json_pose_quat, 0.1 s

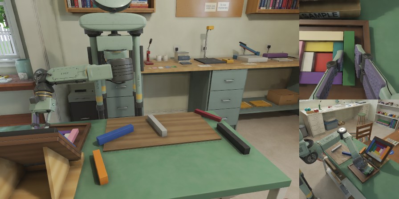R 614 -320 49, 58 -3 -81, -6 -100 0, 24. Camera 1313 30 450, -92 14 -37, 16 99 -1
{"arm": {"position": [0.614, -0.320, 0.049], "rotation": [0.008, 0.952, -0.026, 0.306], "gripper": 0.024}}

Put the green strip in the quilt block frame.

{"arm": {"position": [0.614, -0.319, 0.046], "rotation": [0.011, 0.952, -0.028, 0.305], "gripper": 0.018}}
